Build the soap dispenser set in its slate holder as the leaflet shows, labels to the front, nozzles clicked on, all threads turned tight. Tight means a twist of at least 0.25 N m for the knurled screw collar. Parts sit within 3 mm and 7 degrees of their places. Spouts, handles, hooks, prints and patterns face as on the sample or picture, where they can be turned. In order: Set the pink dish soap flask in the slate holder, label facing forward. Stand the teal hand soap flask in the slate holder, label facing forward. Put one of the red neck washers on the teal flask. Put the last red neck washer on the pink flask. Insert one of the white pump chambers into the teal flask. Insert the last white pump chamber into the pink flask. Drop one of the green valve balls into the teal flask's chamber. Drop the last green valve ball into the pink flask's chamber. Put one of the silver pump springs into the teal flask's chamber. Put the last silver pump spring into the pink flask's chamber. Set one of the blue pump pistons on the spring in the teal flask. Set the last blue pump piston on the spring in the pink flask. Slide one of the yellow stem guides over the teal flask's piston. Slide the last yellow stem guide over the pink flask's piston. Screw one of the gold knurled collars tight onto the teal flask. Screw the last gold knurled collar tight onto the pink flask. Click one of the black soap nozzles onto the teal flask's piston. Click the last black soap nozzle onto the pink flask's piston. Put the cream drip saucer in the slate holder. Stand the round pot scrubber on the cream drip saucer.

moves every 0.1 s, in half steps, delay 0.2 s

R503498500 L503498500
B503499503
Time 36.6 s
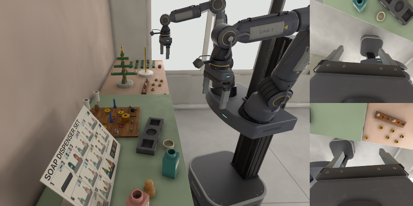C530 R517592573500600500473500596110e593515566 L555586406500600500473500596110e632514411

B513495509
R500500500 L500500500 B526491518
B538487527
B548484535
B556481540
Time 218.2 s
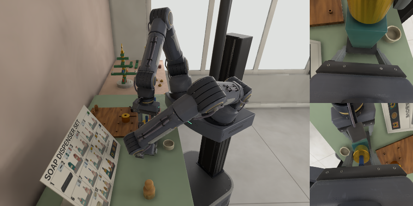C530 R490632426500600499406500534046e508523485 L489662419514576563598500478088e539564378

R502498504500500500500
R502498504500510500500
R502500504500520500500
R503500502501516498500
R502500504501508498500
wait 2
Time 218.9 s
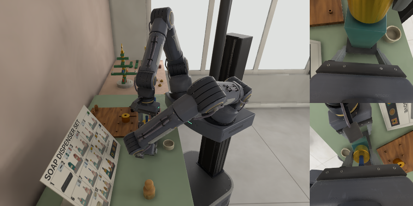C530 R490632426499600499409500542046e509523485 L489662419514576563598500478088e539564378

R502500504501502498510
hold
hold
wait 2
R502498501500500500500
R502488501
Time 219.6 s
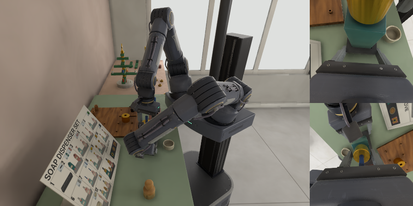C530 R491632427500600499410500543056e509523485 L489662419514576563598500478088e539564378

R500470503
R499442502
R500418500
R495412511500496500500
R484426530500490500500
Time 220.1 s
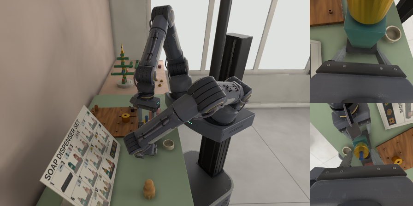C530 R490624427500600499410500543056e510521488 L489662419514576563598500478088e539564378

R468460556500472500506
R455494578500448500500
R447520590500430500500
R443534594502422501500
R445542591502420501500
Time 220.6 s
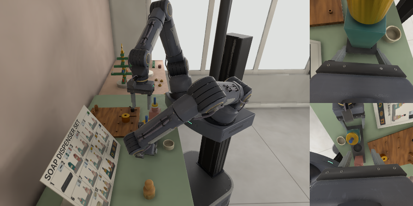C530 R484612437500600499403500524060e508516502 L489662419514576563598500478088e539564378

R445548591501420498500
R448554588500420500500
R450558585500420500500
R452560581502418501500
R453564580502420501500
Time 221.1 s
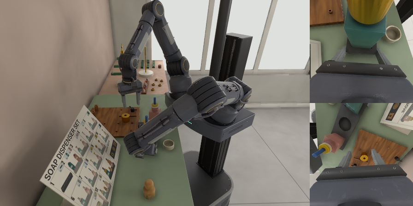C530 R469625462501600500414500449062e499518516 L489662419514576563598500478088e539564378

R458572573499426502500
R466576562499438502500
R477568543500458500500e457530492
R488552524500480500500
R496532509
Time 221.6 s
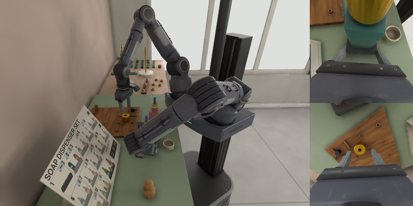C530 R458644480500600500461500408062e487524522 L489662419514576563598500478088e539564378

R499514504
R502502501502500501500
R502498501
hold
R502504501
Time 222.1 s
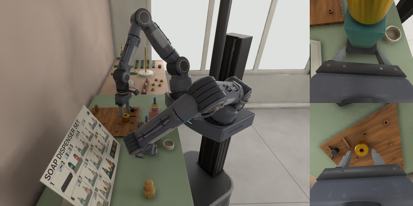C530 R457650482501600500465500406062e483527519 L489662419514576563598500478088e539564378

R503516500
R503528500
R501536498
R502536501
R502528501
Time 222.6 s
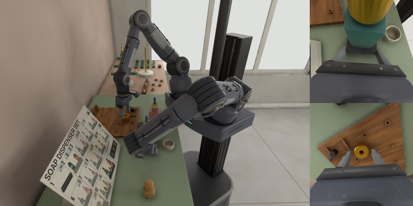C530 R457653482500600501465501406062e481529517 L489662419514576563598500478088e539564378

R502516501499500502500
hold
hold
hold
R502500501500500500473
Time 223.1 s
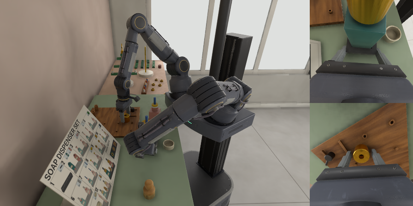C530 R457659482500600500465500406062e478532514 L489662419514576563598500478088e539564378

hold
hold
hold
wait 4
R503482500
R506460499500496500500
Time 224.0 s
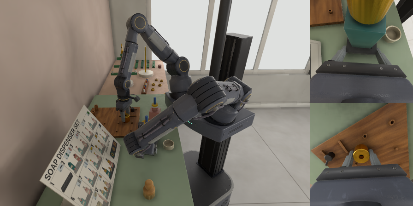C530 R457660482500600500465500406046e478532514 L489662419514576563598500478088e539564378

R517434497500484500500
R528418495500470500500
R541408490500452500500
R550406489500440500500
R555408488498436499500
